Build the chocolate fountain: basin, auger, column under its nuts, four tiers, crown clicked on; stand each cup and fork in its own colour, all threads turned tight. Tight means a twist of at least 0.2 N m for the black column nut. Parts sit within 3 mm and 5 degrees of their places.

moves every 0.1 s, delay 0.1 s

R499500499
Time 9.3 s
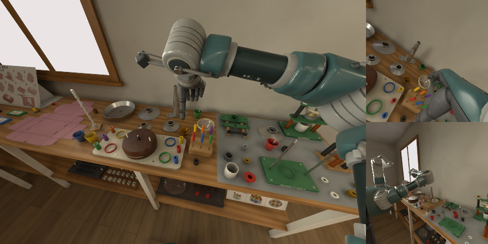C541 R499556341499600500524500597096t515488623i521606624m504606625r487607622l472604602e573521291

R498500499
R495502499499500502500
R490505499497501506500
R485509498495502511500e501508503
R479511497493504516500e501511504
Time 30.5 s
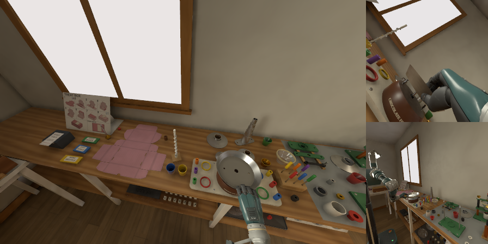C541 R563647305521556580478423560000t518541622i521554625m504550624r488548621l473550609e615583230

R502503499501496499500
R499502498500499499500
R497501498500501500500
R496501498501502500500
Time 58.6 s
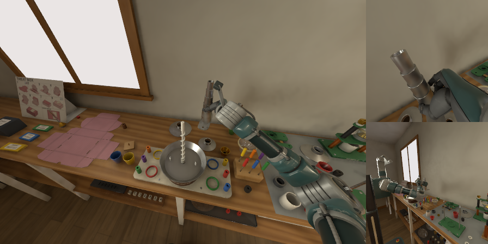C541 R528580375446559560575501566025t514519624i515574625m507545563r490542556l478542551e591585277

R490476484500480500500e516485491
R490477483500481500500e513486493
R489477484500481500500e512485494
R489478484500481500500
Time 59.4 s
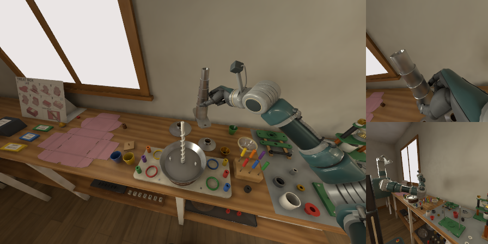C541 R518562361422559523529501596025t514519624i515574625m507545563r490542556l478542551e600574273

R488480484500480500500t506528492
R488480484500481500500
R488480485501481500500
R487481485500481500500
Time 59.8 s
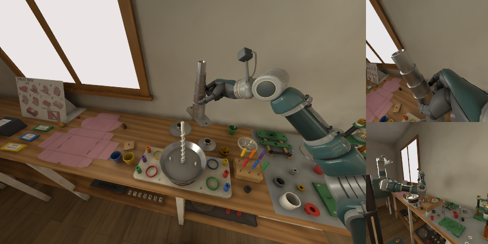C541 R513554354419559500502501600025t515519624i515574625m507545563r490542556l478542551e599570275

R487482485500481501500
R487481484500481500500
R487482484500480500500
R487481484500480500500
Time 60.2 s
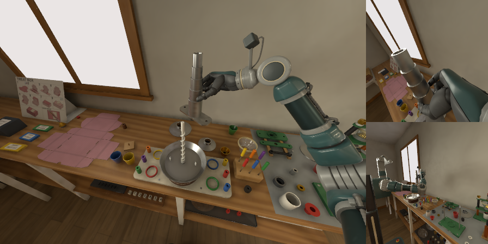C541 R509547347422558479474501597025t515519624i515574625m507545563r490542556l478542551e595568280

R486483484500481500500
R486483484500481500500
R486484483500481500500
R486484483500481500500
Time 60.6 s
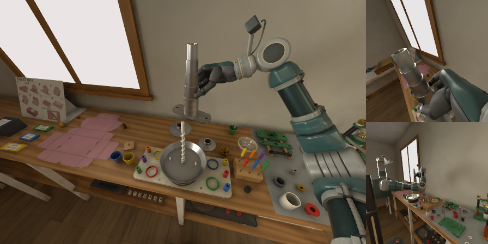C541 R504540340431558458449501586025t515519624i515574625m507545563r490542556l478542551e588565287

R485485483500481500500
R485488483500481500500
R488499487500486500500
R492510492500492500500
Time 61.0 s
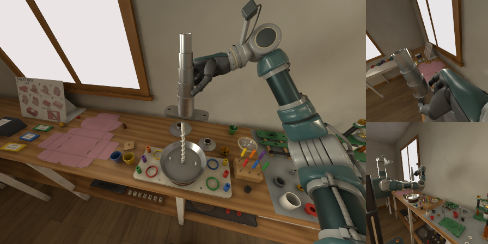C541 R499535332445558441427501569025t515519624i515574625m507545563r490542556l478542551e580561293

R497511496500496500500e501506498
Rt503528492
R499498499500500500500
hold
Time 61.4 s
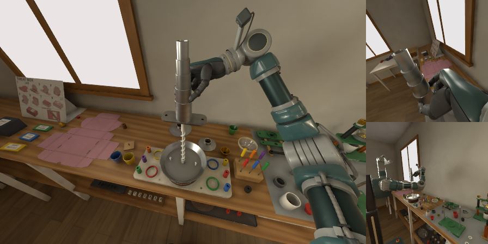C541 R498538330449558436422500562025t515519624i515574625m507545563r490542556l478542551e579563293

R498500500
R496503500497500498500
R493506501494500496500
R492508502494499495500
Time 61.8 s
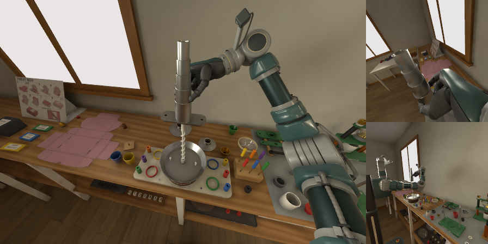C541 R498539330450558436422502563025t514519624i515574625m507545563r490542556l478542551e578563294

R493510503496500495500
R496513502498500497500
R497516500
R497517500
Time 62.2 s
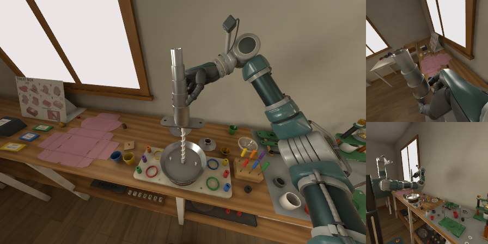C541 R496543331453556432422511562025t514520624i515574625m507545563r490542556l478542551e576563295

R497517500
R498514500
R498512500
R499509500
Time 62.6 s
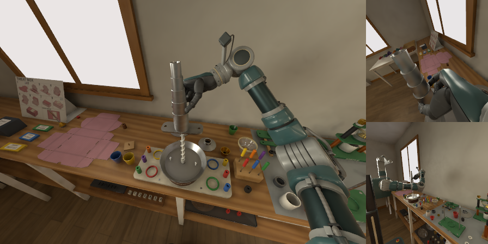C541 R495550332454556432422511562025t514520624i515574625m507545563r490542556l478542551e577567294

R499507499
R499504499
hold
hold
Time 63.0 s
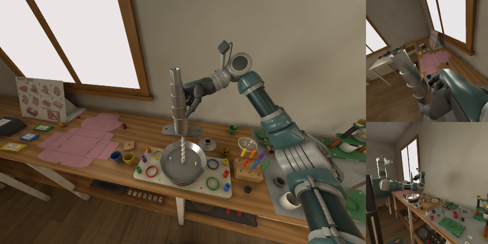C541 R495554332453556432422511562025t514520624i515574625m507545563r490542556l478542551e577570293

hold
hold
hold
R498498499
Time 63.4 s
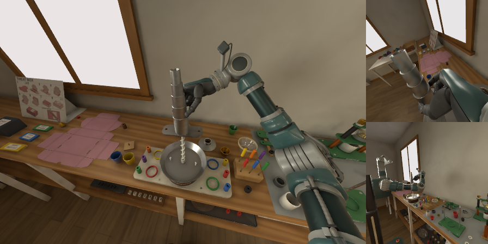C541 R495554332453556432422511562025t514520624i515574625m507545563r490542556l478542551e577570293

hold
hold
hold
hold
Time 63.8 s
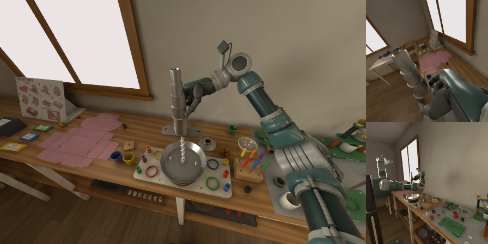C541 R495554332453556432422511562025t514520624i515574625m507545563r490542556l478542551e577570293

R501508496501500502500
R504519494503500504500
R506530494504500505500
R506534495505500505500
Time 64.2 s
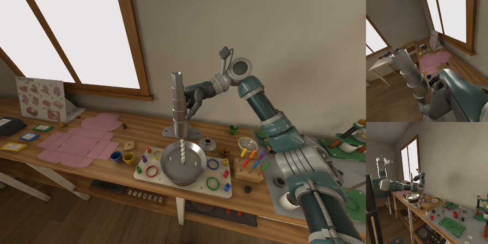C541 R496558331452556433422507562025t514520624i515574625m507545563r490542556l478542551e579574291

R503538496503500504500
R501539497e505523486
R499540498e503520488
R499540499e501518489
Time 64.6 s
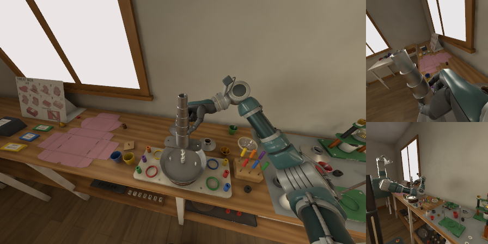C541 R497573330449556435422500562025t514520624i515574625m507545563r490542556l478542551e581585285

R499540499e499519489
R499538499e499517490
R499533499e498515492
R499526499e498511494
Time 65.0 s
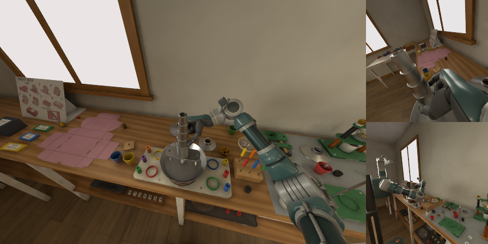C541 R497592329449556435422500562025t514520624i515574625m507545563r490542556l478542551e582594279

R498514499e498506497
Re499501499
R499498500501500500500
hold
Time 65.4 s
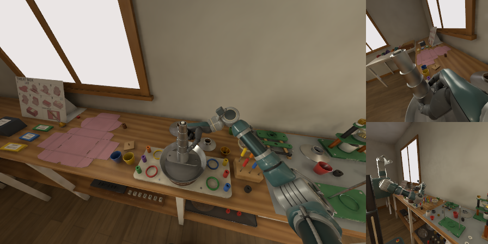C541 R497598329449556435422500562025t514520624i515574625m507545563r490542556l478542551e581596278

hold
R499502499500501498500
R498505499500501497500
R498505499500500498500
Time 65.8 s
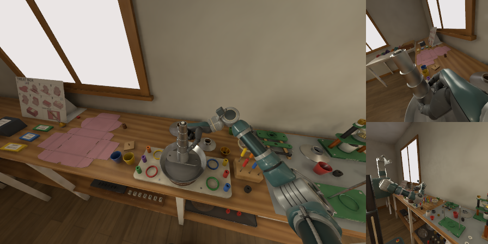C541 R497598329449557436422501562025t514520624i515574625m507545563r490542556l478542551e581596278

R499503500500498500500
R499502500500499500500
R499501499500502500500
R499501499500503500500
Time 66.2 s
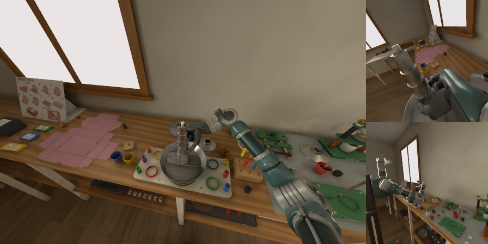C541 R497600330450557435421502562025t514520624i515574625m507545563r490542556l478542551e581596278

R500500499500503500500
R499501499500501500500
R499503499500499500500
R499506500500498499500
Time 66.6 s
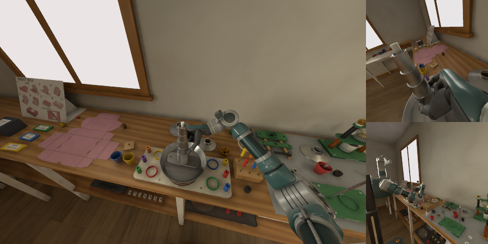C541 R497601329448557437424502564025t514520624i515574625m507545563r490542556l478542551e582597277

R499509500
R499510499
R499509499
R499505499
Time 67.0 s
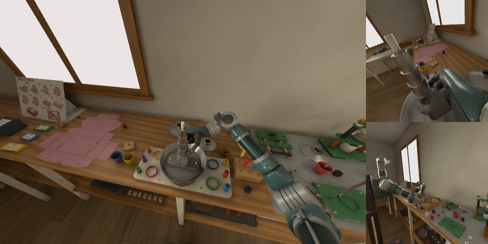C541 R497605329450558436422502563025t514520624i515574625m507545563r490542556l478542551e581598277

hold
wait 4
R498501499500500500500t502515497i501485497
Rt499500500i500499500
Rt500499500i500501500
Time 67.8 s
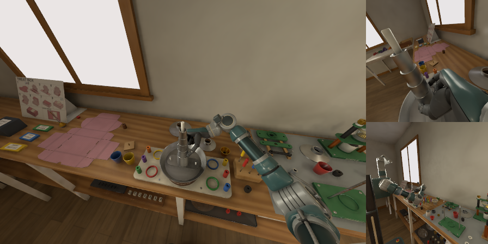C541 R497606330449558436422502563025t515519624i515574625m507545563r490542556l478542551e581599277

Rt500499500i500502500
Rt500499500i500502500
Rt500498500i500502500
Rt500492500i500508500m500499504r500500503l500499503
Rt500489500i500510500m500498507r500499504
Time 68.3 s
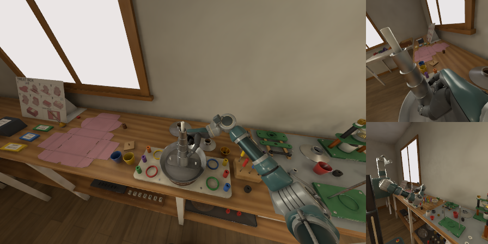C541 R497607330449558436422502563030t514516624i515577625m507545563r490542556l478542551e580599277

Rt501492500m500498507r500497504l501498506
Rm500500506r500499505l500499503
Rm500501504r500499505l500500503
Rm500501503r500500504l500500502
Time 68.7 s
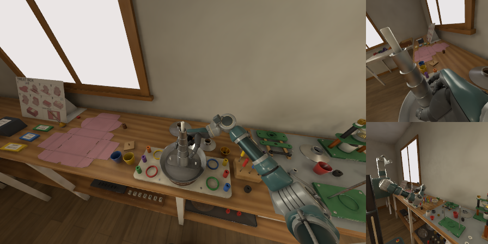C541 R497607330449558436422502563043t515506624i515586625m507543572r490540562l478540556e581599277

R502498503
R508494510r500500502
R513490516m500500501r500500501l500500501
R515487518
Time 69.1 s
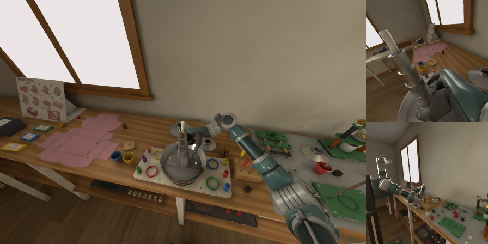C541 R499606332449558436422502563044t515506624i515586625m507543574r490540565l478540558e580598278

R512478514
R507463504l501499501
R503452493t500501500e510480506
R503449485e514480502
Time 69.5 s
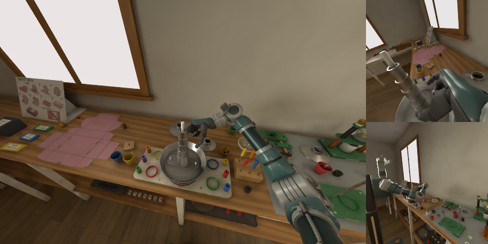C541 R504597337449557436422502563044t515506624i515586625m506543574r490540566l478540559e580593281

R505453477
R508459468
R510469460
R511477455
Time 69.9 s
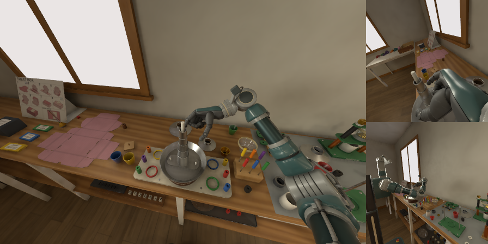C541 R507576326449558436423502563043t515507624i515587625m506543574r490540566l479539560e590585278

R510486457
R508492463
R505497477
R501499490
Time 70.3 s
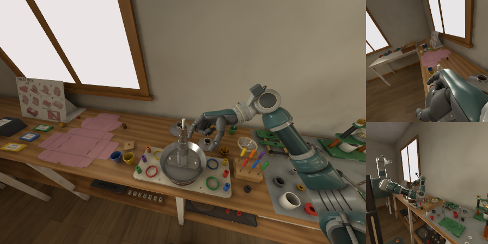C541 R511570312449558436423502563043t515507624i515587625m506543574r490540566l479539560e596586271

hold
hold
R499500499
hold
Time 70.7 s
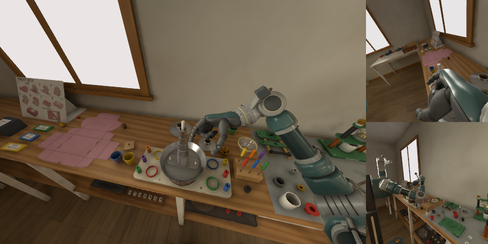C541 R512570309449558436422502563043t515507624i515587625m506543574r490540566l479539560e598586269

hold
R499500499
hold
hold
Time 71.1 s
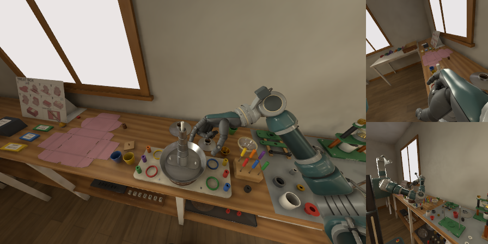C541 R512570309449558436422502563043t515507624i515587625m506543574r490540566l479539560e598586269

hold
hold
hold
hold
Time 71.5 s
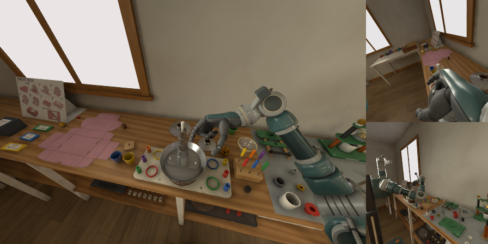C541 R512570309449558436422502563043t515507624i515587625m506543574r490540566l479539560e598586269

B500496500
B500491500
R500500499 B500484500
B501477500
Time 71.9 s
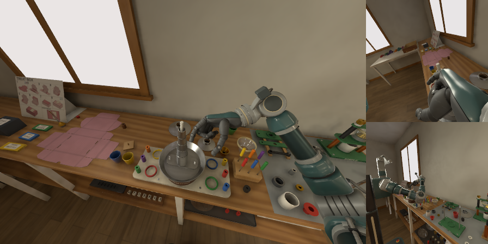C541 R512570309449558436422502563043t515507624i515587625m506543574r490540566l479539560e598586269

B501471500
B501466500
B501461500
B502456500
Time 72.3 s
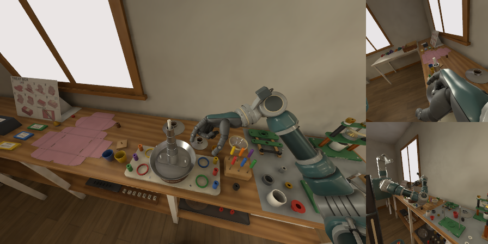C541 R513570309449557436422502563043t515507624i515587625m506543574r490540566l479539560e596586269

B502453500
B502450500
B501447500
B501444500
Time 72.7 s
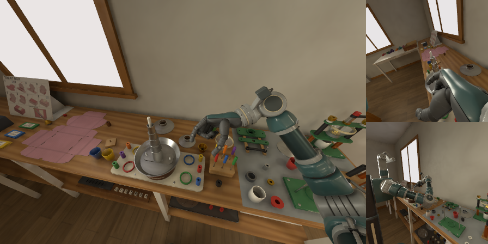C541 R512570309449558436422502563043t515507624i515587625m506543574r490540566l479539560e595586269

B502442500
B502441500
B502441500
B502442500
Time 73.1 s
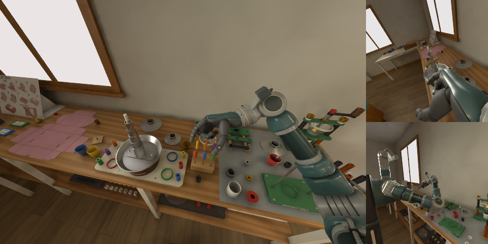C541 R512570309449558436422502563043t515507624i515587625m506543574r490540566l479539560e595586270

B502443500
B502445500
B502447500
B501450500
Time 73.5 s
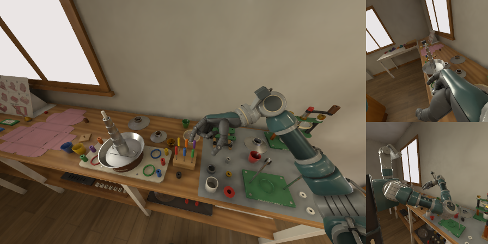C541 R512570309449558436422502563043t515507624i515587625m506543574r490540566l479539560e595586270

B501454500
B501458500
B501463500
B501468500
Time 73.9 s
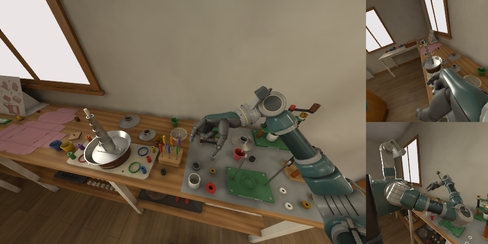C541 R512570309449558436422502563043t515507624i515587625m506543574r490540566l479539560e595586270

B501474500
B501480500
B500486500
B500492500
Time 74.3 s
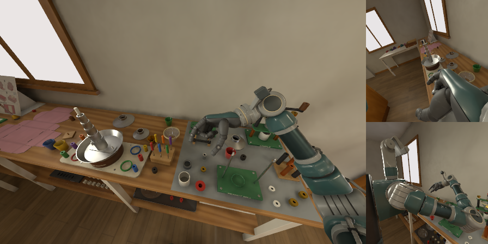C541 R512570309449558436422502563043t515507624i515587625m506543574r490540566l479539560e596586270

hold
hold
hold
hold
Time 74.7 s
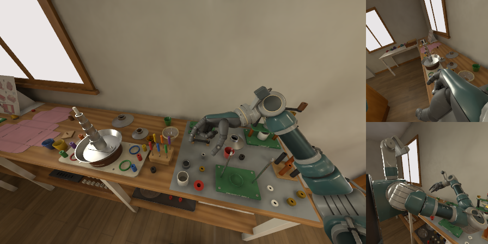C541 R512570309449558436422502563043t515507624i515587625m506543574r490540566l479539560e598586269

hold
Ri500501500
Rt500496501i502505501m499501510
Rt500489501i505512501m498510531
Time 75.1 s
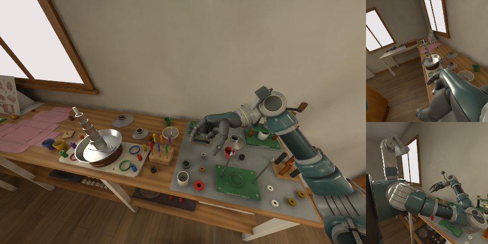C541 R512570309449558436422502563044t515507624i515587625m506543575r490540566l479539560e598586269

Rt500484499i506515499m499538546
Rt500486498i507512498m500553539
Rm502545519
Rm502528503
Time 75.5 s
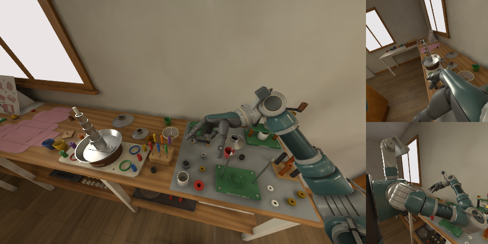C541 R512570309449558436422502563089t515490624i522603625m505586625r490540566l479539560e598586269

Rm501514499
hold
hold
R509503505502501498500t500509501i500495501m500494500
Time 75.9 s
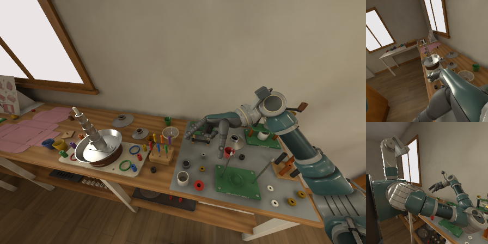C541 R512570309449558436422502563096t515488623i524605624m507606625r490540566l479539560e598586269

R521506512504502496500t500515501i500489501m500488500
R533510518505504494500t500515501i500488501m500488500
R539512521506504493500t500512500i500489500m500488500
R542514523507505492500t500512500i500490500m500488500
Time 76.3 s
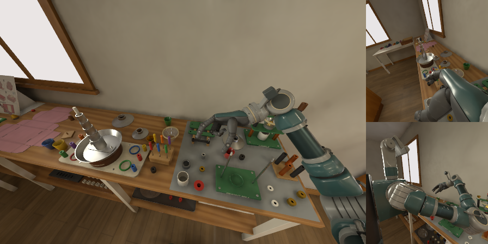C541 R522574315450564441425503566075t515503624i524593626m506594625r490540566l479539560e600585267

R542515524508505492500t500513500i500490500m500488500
R542518523508505492500t500506500i500489500m500488500
R540522521508504492500t500503500i500491500m500495500
R538528519507504492500t500502500i500495500m500496500
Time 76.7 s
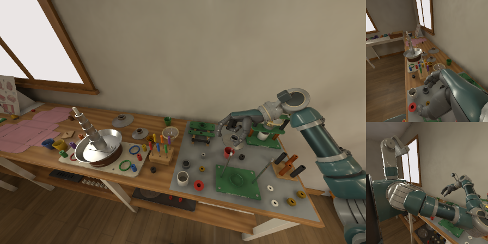C541 R540581325454574452430503571049t515515625i524580626m506579625r490540566l479539560e604582264

R534533517507505492500t500503500i500499500
R532537515507505492500t500512498i499495499m500493498r500500498l500500498
R530539514508504492500t500501500i500498500m500499500r500501500l500501500
R529540513508504492500i500500499r500500501l500500501
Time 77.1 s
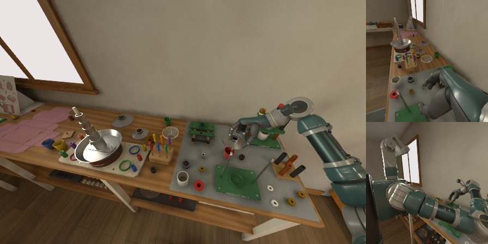C541 R555596333460583462435503576037t515522624i523575625m506574624r490540565l479539559e606583259

R528541513507505492500i500502500r500500501l500500501e504504489
R528541512507505492500e503505490
R528541513507505492500
R527541512507505492500
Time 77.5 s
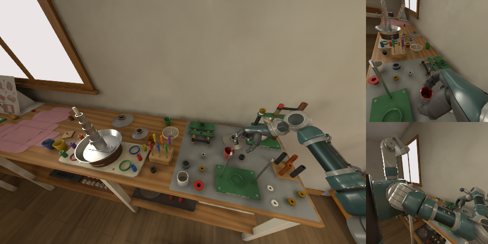C541 R568613339467591473441502580043t515518624i523576625m506576625r490540566l479539560e607586255

R524539511507504493500
R516535507505502495500
R507528503
R501516501501501499500
